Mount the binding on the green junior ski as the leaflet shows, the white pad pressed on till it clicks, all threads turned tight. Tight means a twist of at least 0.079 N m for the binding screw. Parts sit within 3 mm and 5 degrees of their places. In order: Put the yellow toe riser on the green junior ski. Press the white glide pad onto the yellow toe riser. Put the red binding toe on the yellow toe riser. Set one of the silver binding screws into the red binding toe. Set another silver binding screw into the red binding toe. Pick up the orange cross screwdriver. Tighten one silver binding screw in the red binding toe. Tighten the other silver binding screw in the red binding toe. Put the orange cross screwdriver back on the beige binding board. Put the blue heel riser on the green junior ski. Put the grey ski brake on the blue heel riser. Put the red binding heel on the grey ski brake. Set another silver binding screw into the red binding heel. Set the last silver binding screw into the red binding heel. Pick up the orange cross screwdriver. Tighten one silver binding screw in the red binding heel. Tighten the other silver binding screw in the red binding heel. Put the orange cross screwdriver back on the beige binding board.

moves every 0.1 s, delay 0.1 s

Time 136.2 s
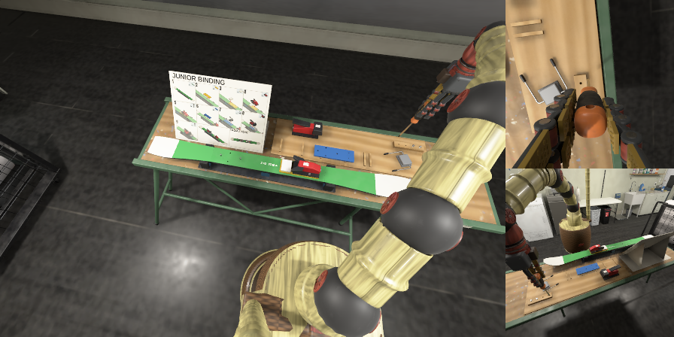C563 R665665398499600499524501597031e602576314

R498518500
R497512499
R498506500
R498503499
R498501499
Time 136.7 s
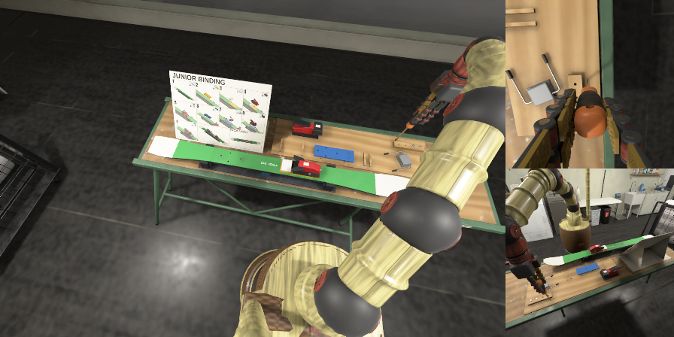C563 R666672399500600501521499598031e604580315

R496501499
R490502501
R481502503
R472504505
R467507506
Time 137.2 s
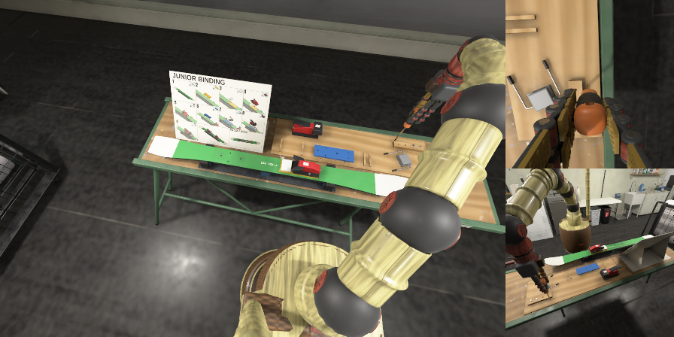C563 R661673400501600501521499598032e602578316

R465510506
R466512505
R467514505
R469515504
R471516504
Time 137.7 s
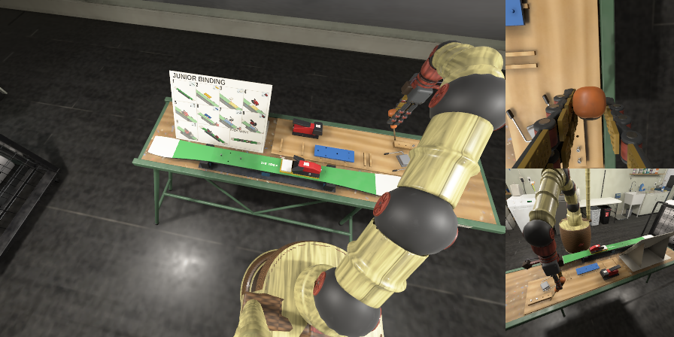C563 R646679403501600501521499598032e594574317

R473519504
R475521504
R477525503
R481526503
R483528502
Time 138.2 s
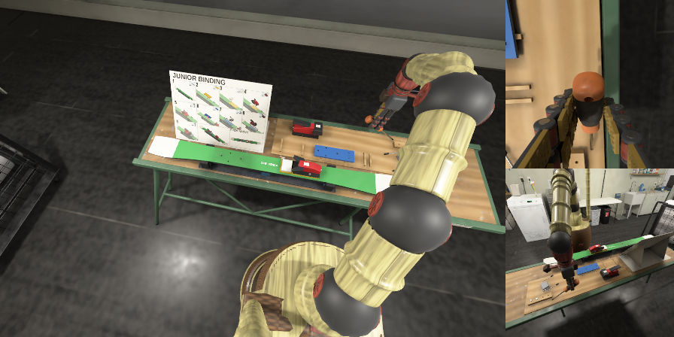C563 R632692406500600501521499598032e589576320

R487529501
R490529500
R494525500
R497517499
R499508499
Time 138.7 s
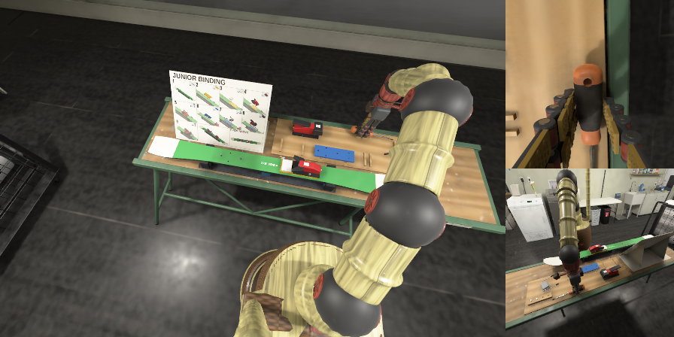C563 R627707407500600501521499598032e588583324

hold
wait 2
R499498499
R498498499
R497498499
hold
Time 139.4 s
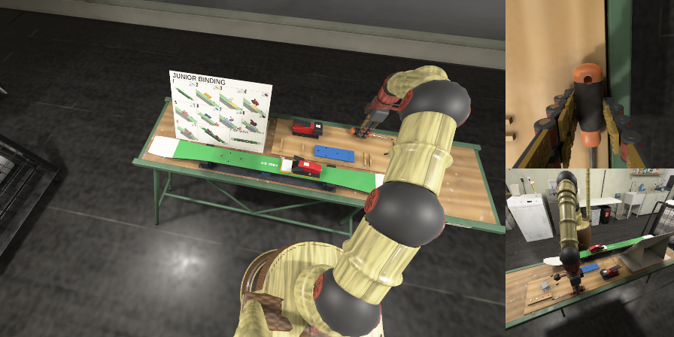C563 R627709407500600501521499598031e588584325

hold
hold
R499497499500500500511
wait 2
R499498499
hold
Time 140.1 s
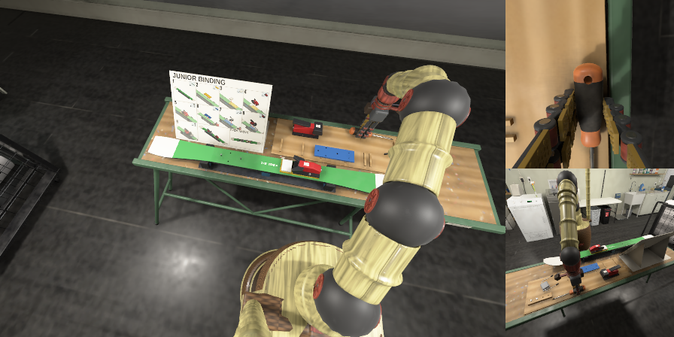C563 R626709407500600501521499598031e588584325

hold
hold
hold
R499490499
R499481499
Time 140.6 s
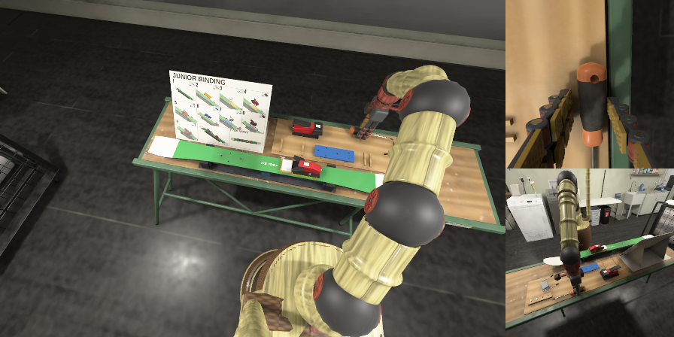C563 R626709407500600501521499598042e588584325

R497474498500505500500
R494473496500512500500
R488478494502523499500
R483486490505534499530
R479492487508540499500
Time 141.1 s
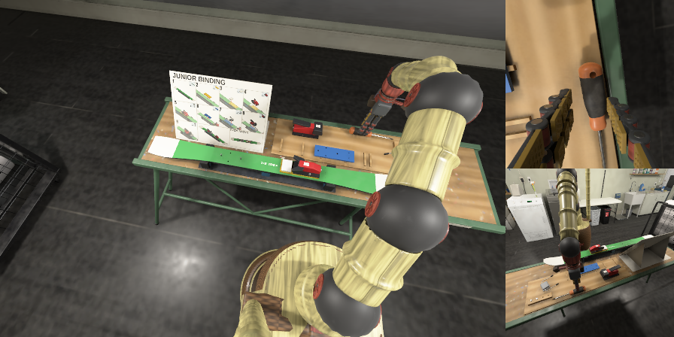C563 R624698406501600502538498592042e585576321

R478493487510541499500
R478494487511540501500
R479495487512540502500
R479497487512541504500
R478498487511541507500
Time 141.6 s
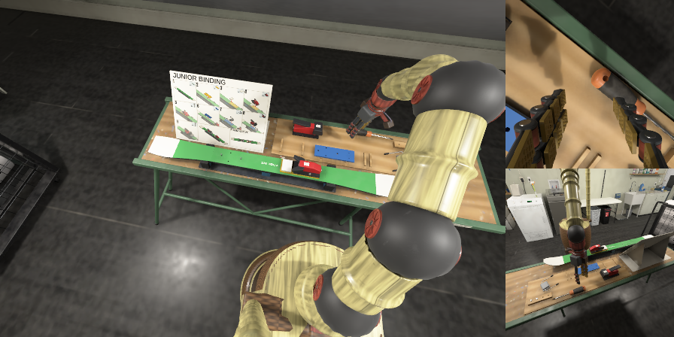C563 R615696401507598517587486547057e577563310

R478499487509540509500
R478499486506540510500
R478500486503540512500
R478501486499540513500
R478502486496540513500
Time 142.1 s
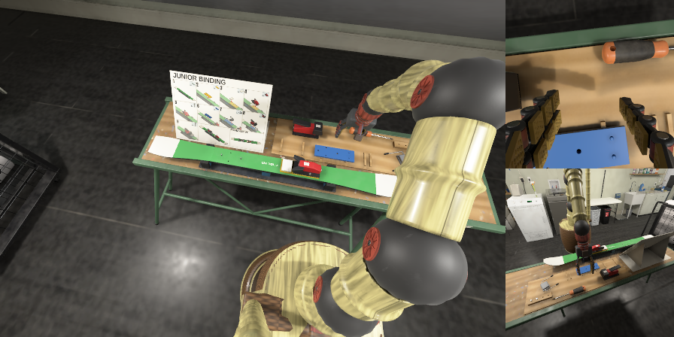C563 R602696394510596527594500465072e570556303

R478502486494540512500
R479503486492541511500
R479504486491541509500
R479505486491540507500
R481505486492539506500
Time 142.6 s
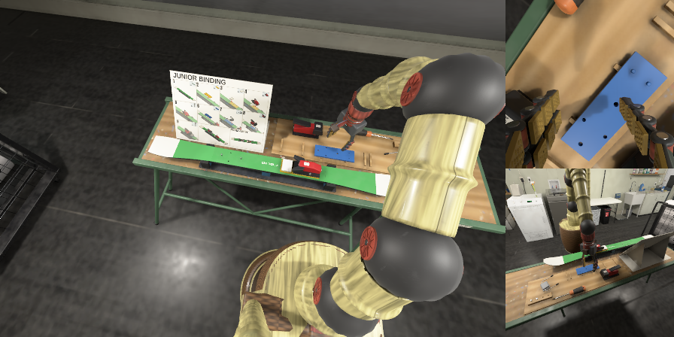C563 R592698387504599512550509414072e567557306

R483506488494535504500
R486506491497529502500
R491504493498521501500
R494502495499514501500
R497500497500507500500
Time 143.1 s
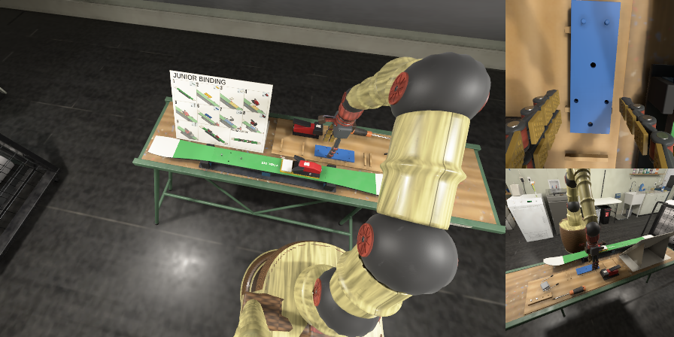C563 R582702381500600500486500401072e565558308

hold
hold
hold
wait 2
R502499499
hold
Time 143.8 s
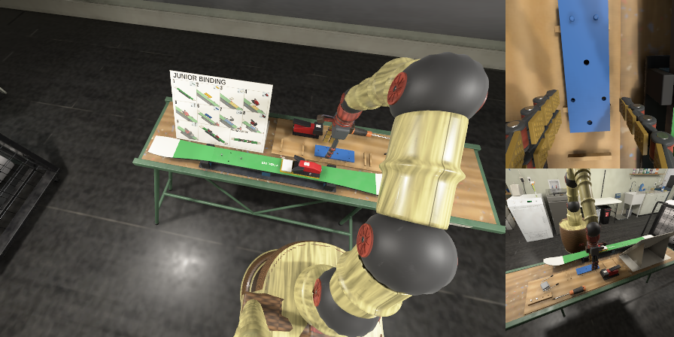C563 R581702381500600500480500402072e564558308

hold
hold
R500504500
R501510500
R501513500
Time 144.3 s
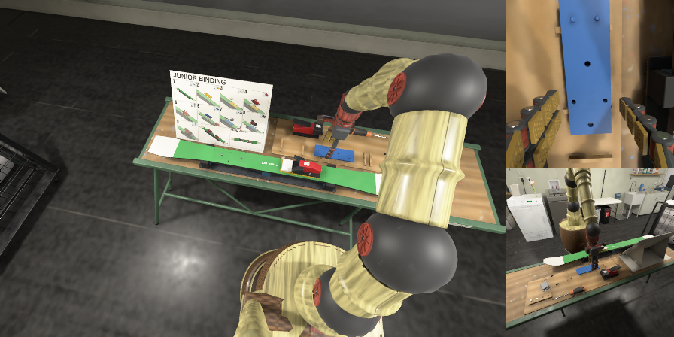C563 R582703381500600500480500402072e565559309

R501510499
R500505498
hold
hold
R500498499500499500460
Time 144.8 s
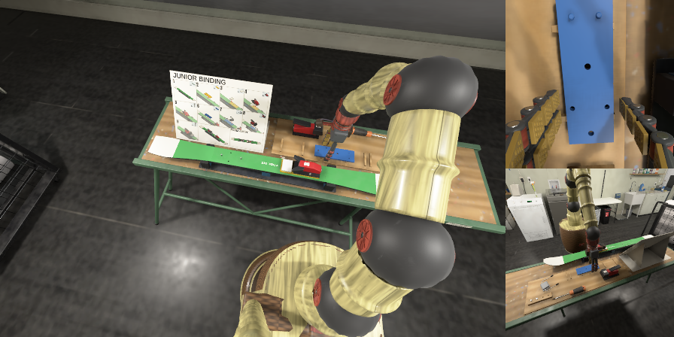C563 R582708381500600500480500402072e565562311

R500499499500499500460
R500499500500500500460
hold
R501498499
R501498498501500500460
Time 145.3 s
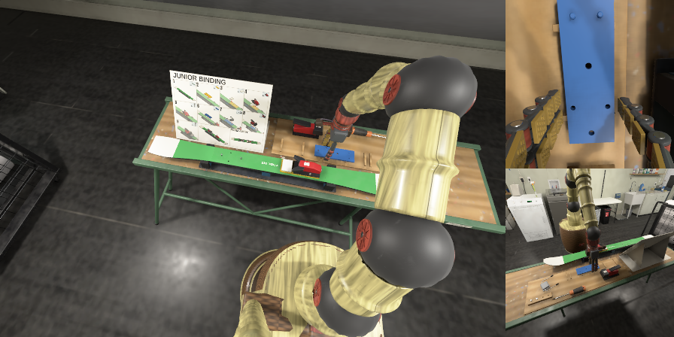C563 R582708381500600500480500402065e565562311

R500498498501500500460
R500498499500500501490
R500498499500500501490
R501499500500500500490
hold
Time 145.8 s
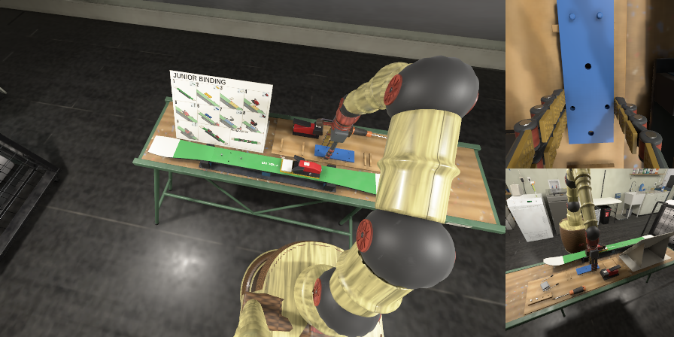C563 R582708381500600500480500402057e565562311

R500499499
hold
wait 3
R500491499
R499482499501500500500
R496470499504500499500
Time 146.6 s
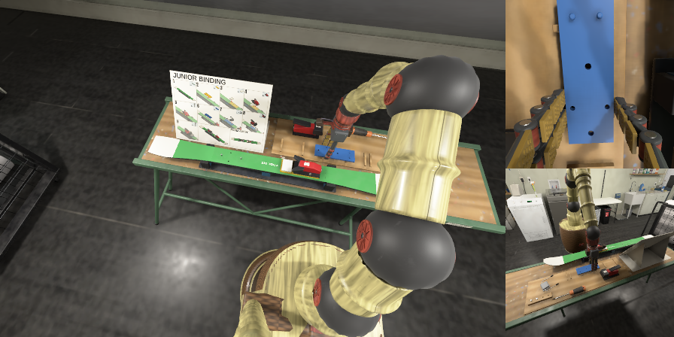C563 R582706381500600500480500402057e565561310

R490462497508500498500
R481457497515500497500
R472458497520500497500
R464463496521500498500
R459468496518500500500
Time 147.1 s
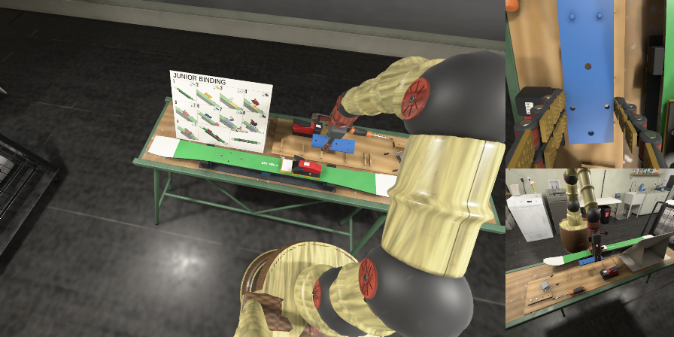C563 R572686381505597525481526405057e558547292

R455474495511499502500
R453479495504499504500
R452483494500499505500
R451486493499499505500
R449489492499499505500
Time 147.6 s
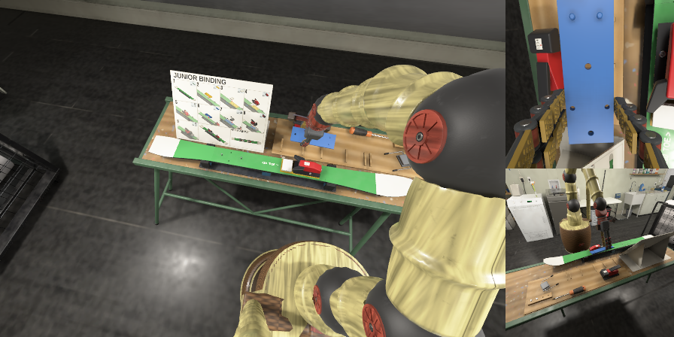C563 R547675378500592539480538410057e548539276

R448492492499499505500
R448495492500498505500
R448497493499498505500
R449501493499499505500
R449503493498499505500
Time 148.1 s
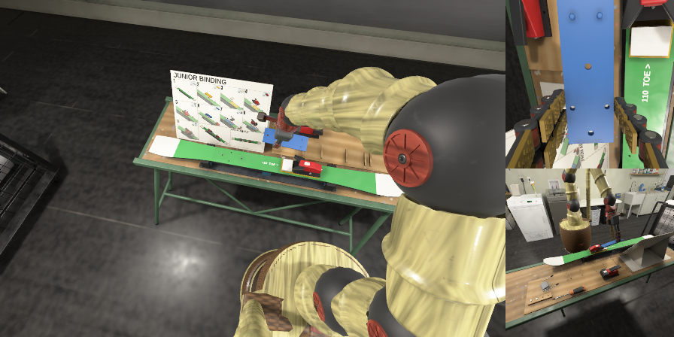C563 R519673375493592538479536409057e542538273

R449507492493499503500
R450510492488499501500
R452516492482499497500
R455521492478500494500
R462525493481500494500
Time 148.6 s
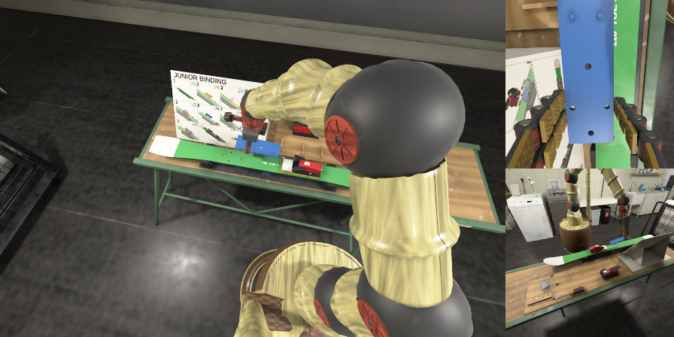C563 R493679371493598518480517404057e531542283

R471526494486500495500
R484521494492499497500
R494513497496500499500
R499506498
R500502499
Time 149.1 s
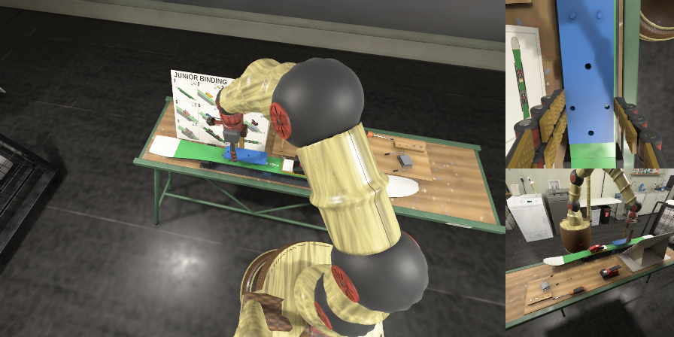C563 R482690368501600499480499402057e520552297

hold
hold
hold
hold
R495499500
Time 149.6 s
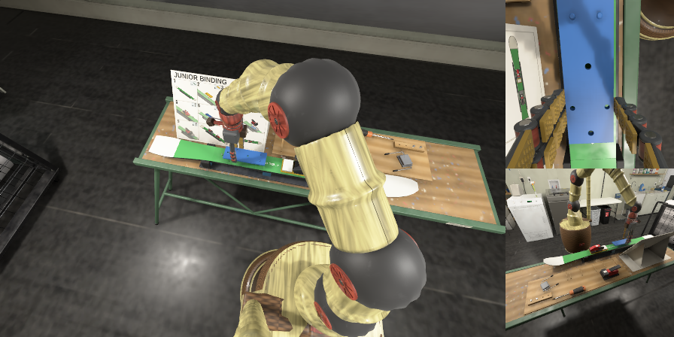C563 R482691368500600499480499402057e519553298

R488500501
R484501501501499500500
R485501501
R492502500
R499502499
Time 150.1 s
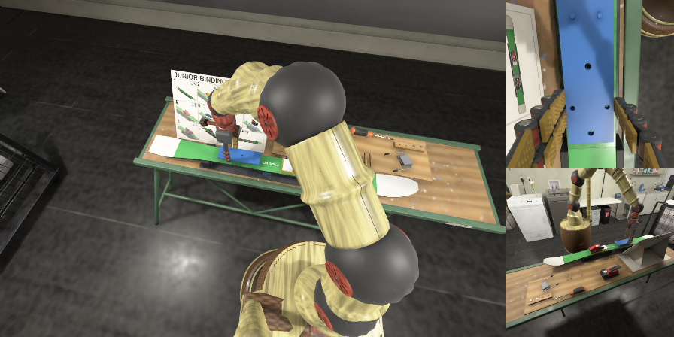C563 R475692369500600500481500402057e516555299

R502502498
R501502499
R500504499
R500505499
R501505499
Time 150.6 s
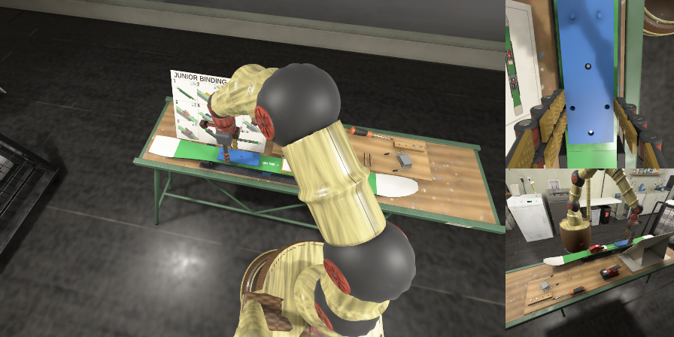C563 R475695369500600500481500402057e515556300

R501504499
R501502498
R501500498
R501500498500500500500
hold
R501500499500500500515
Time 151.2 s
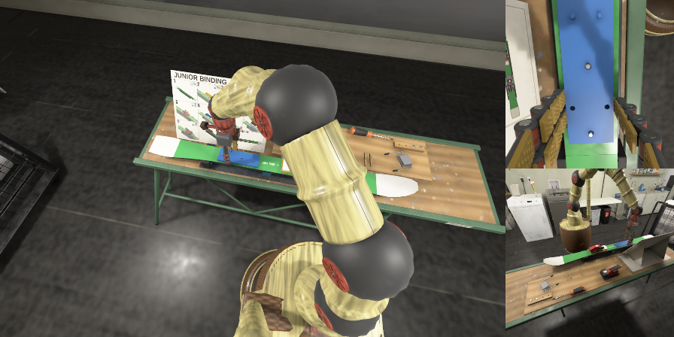C563 R475697369500600500481500402057e514557301

hold
R501499499
hold
hold
hold
hold
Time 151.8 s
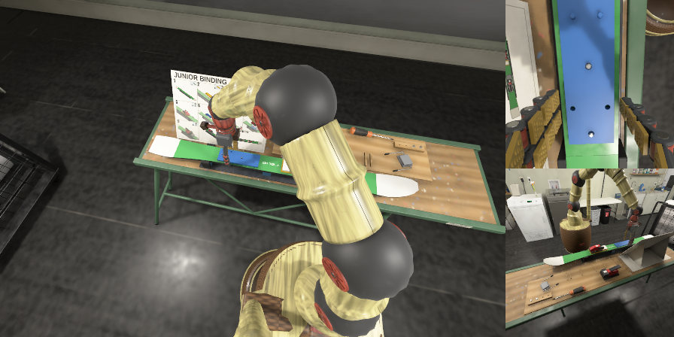C563 R475697369500600500481500402072e514557301

hold
hold
R501490499
R504480499501499501500
R516473499505495502500
R531471499509490504500
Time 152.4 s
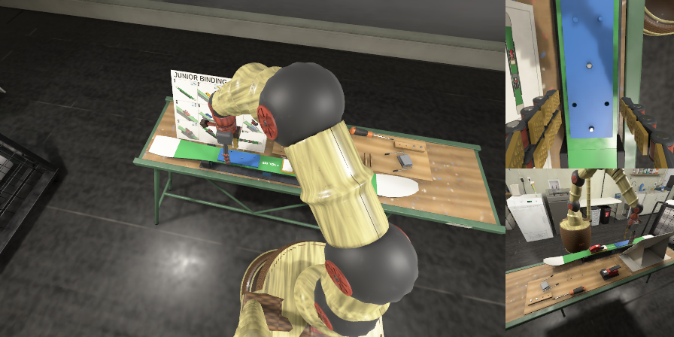C563 R476692369499600501482501402072e516555299

R543473500516487505500
R550477501521486505486
R552482500522485503500
R553485501519486499500
R554488501512487494500
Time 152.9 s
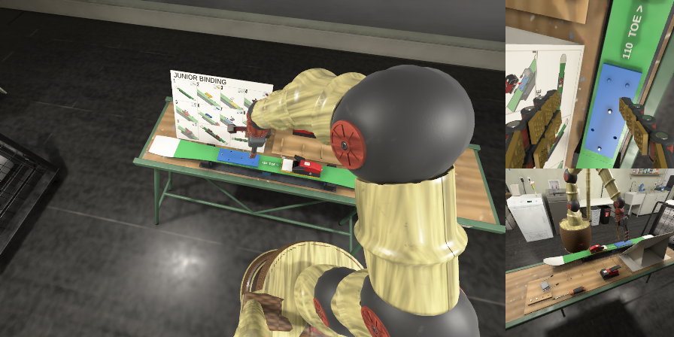C563 R500681370488594532506533406070e532542281

R555491501505487491500
R555493501502487489500
R557494500501487489500
R557494499501487489500
R557495499500488489500
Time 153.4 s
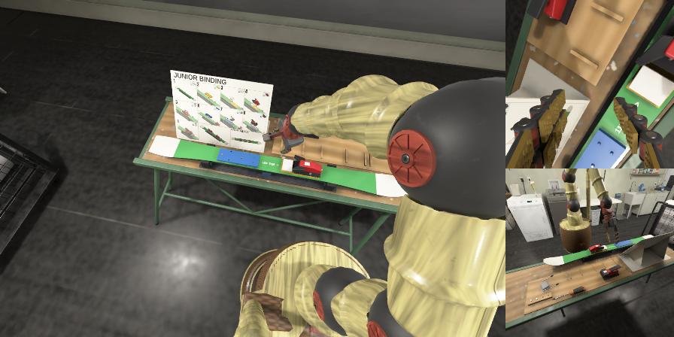C563 R529677371493592538534538414058e543538272

R557497499500488489500
R557498499500487488500
R557500499499487488500
R557500500499488489500
R558501500499488489500
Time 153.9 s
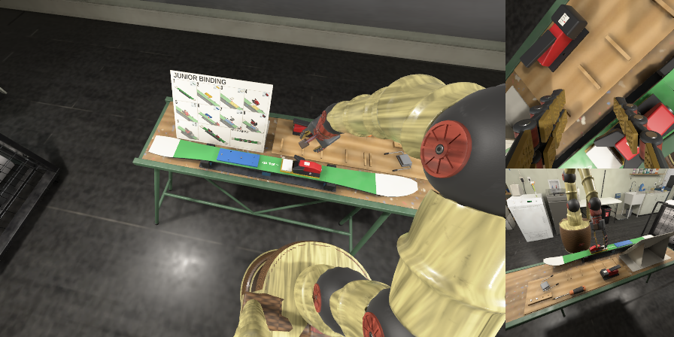C563 R558676371502592538560529426058e550538271

R558502499499487489500
R557504499498487489500
R557504499498487489500
R557505499497488489500
R557506499497488489500
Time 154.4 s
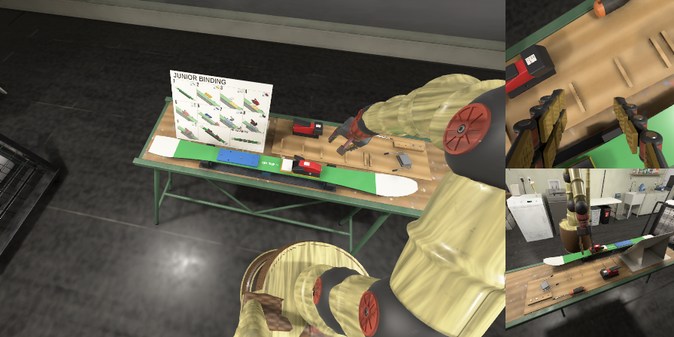C563 R588678371510592538581514443058e558539275

R556507500497487489500
R556508500497487490500
R556509499497488490500
R556510499497488490500
R555511500496487490500
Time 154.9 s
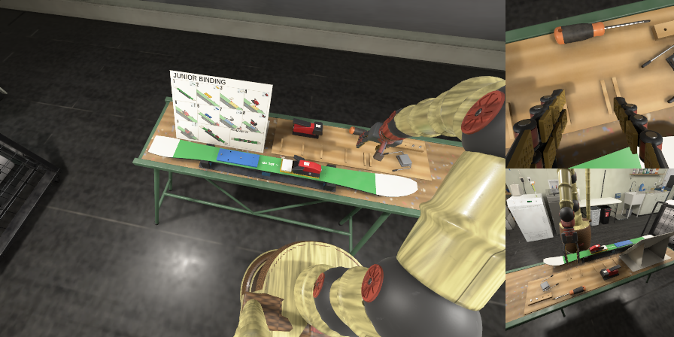C563 R618683371518592536593496463058e569544281

R554513500495487491500
R553515499492487493500
R553516499488487497500
R552518499483486504500
R550520499479486509500
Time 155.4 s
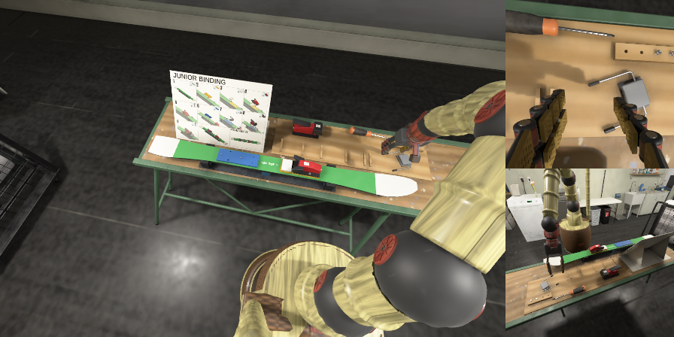C563 R646691372518595526598484489058e585553290

R545521499480487510500
R538519499485488509500
R526514498491491506500
R516508497496495502500
R506502498499497500500
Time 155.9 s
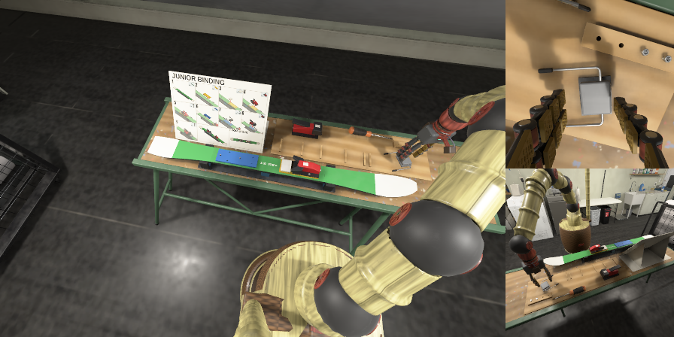C563 R665702370499600501599501513058e605574303

R501499499
hold
hold
hold
hold
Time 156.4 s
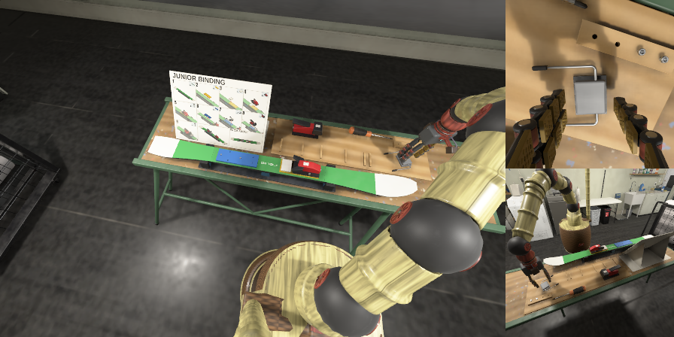C563 R667702371499600500599501515058e607576305

R498498499
R497498499
hold
hold
hold
R500505500
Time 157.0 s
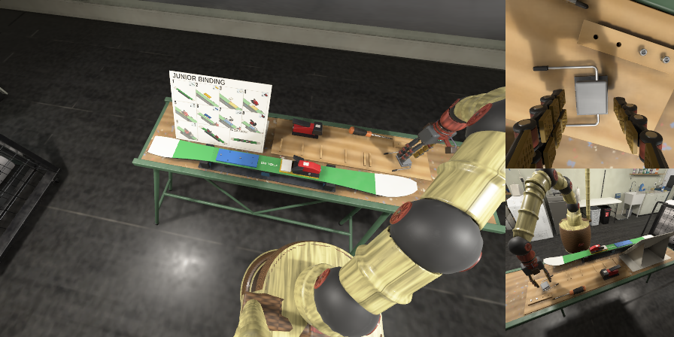C563 R667702371500600500599500515058e607576305

R501511501
R501514500
R500511500
R499505499
hold
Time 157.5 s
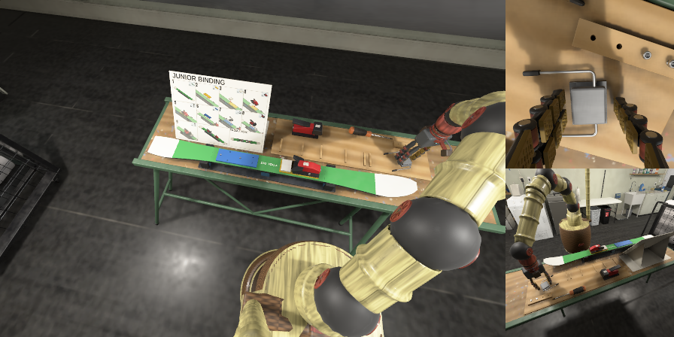C563 R667709371499600500599501515058e608579306

hold
R499498499500500499460
R499499499500500500460
R498498499500500500460
R499498499
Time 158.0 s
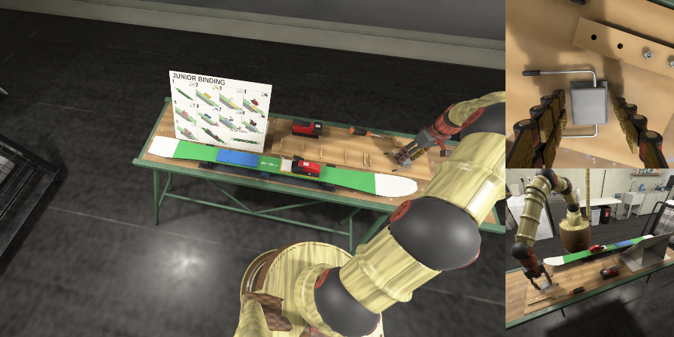C563 R667709371500600500599500515058e609580307

hold
R499498499500500500460
R499498499500500500460
R499498499501500500490
R499498499501500500490
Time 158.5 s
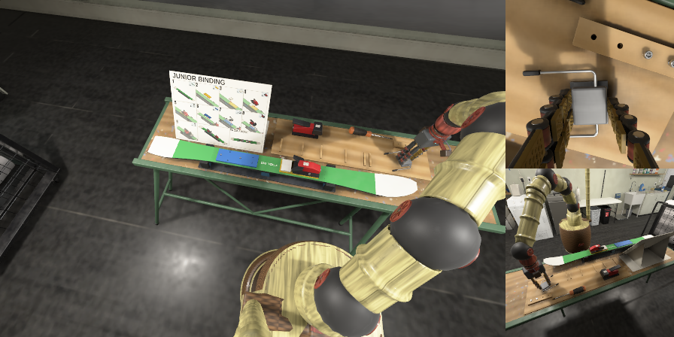C563 R667709371500600500599500515041e609580307

R499498499500500500490
hold
hold
hold
hold
R498490499
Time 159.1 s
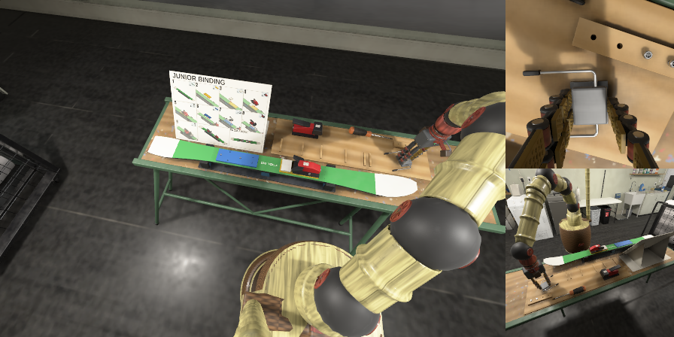C563 R667709371500600500599500515041e609580307

R497481499501500499500
R491470500504501497500
R482465499507502494500
R472463500513503489500
R463466500517503486500
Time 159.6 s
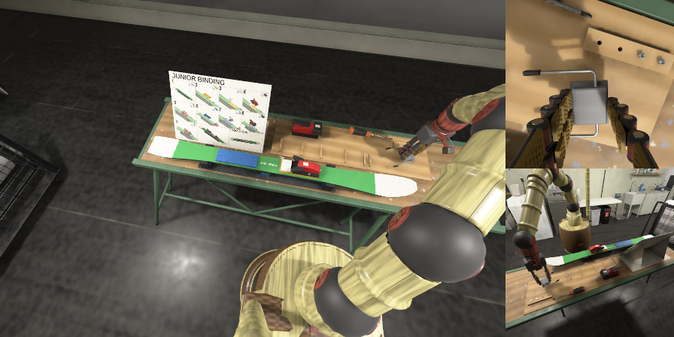C563 R664699371505600506599495513041e602569301

R456470500518503488500
R453474501516502492500
R452479501511502497500
R451482500506502501500
R449485500503502504500
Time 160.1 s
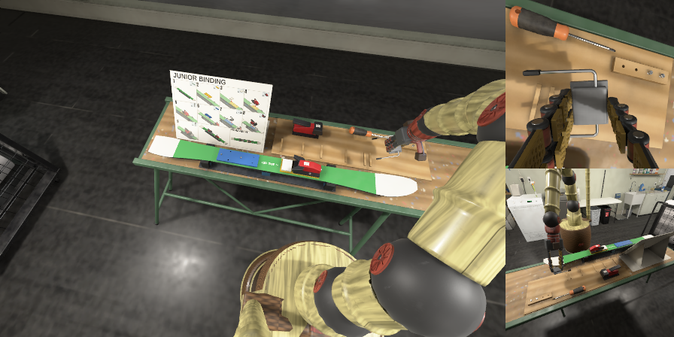C563 R642684373524591533596474503041e581550287

R447486500501502505500
R446488499501501505500
R447489499501501506500
R447491499501502506500
R447492500500502506500
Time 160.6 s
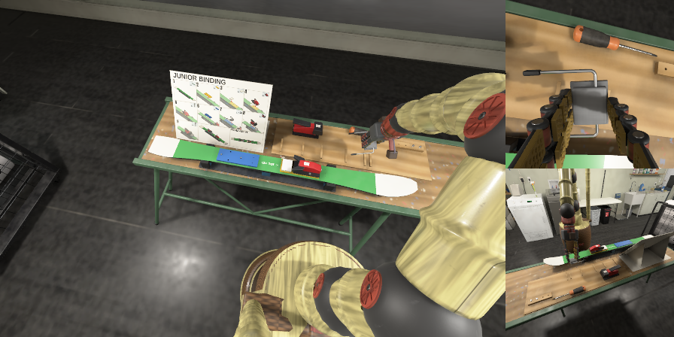C563 R615677372519591537598480499041e567542279

R446493500500501506500
R446494500501501506500
R446496499501502506500
R447496499500502507500
R447497499500501507500
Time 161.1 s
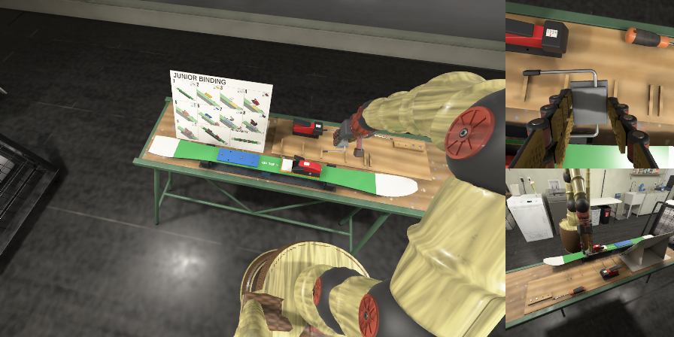C563 R583675373511592538599490494041e557539273

R447498500500501507500
R446500500500501507500
R446500500500502507500
R447501499500502506500
R447502499500501506500
